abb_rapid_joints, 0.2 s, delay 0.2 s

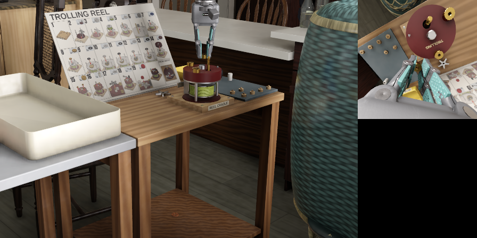R joints 135 43 57 115 -61 -78 -73, 634 -159 145, 1 0 -100, 74 68 1, 16. Torso joints 439. Camera -363 1101 473, 62 -71 -33, -75 -66 1
MoveAbsJ [135.3,42.8,56.8,115.5,-61.0,-77.8,-72.6], vmax, fine, tool0;
g_MoveTo 15.8;
Set_torso [438.7];

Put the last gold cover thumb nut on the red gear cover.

MoveAbsJ [133.4,45.4,62.5,121.5,-61.6,-80.2,-101.7], vmax, fine, tool0;
g_MoveTo 8.8;
